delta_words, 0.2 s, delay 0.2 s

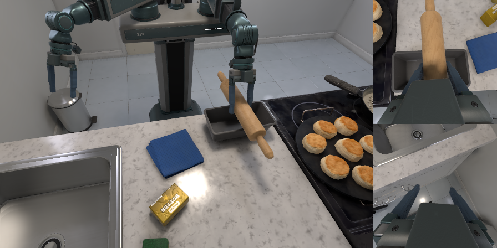R -451 494 573, -16 87 -47, -95 -1 31, 80. L 201 492 493, 5 86 -50, -97 -8 -25, 55. Camera 607, 2 76 65, 100 -2 0

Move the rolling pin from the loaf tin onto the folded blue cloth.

R left 1 down 1 tipaway 0 L left 80 up 1 near 39 ccw 8 close 10
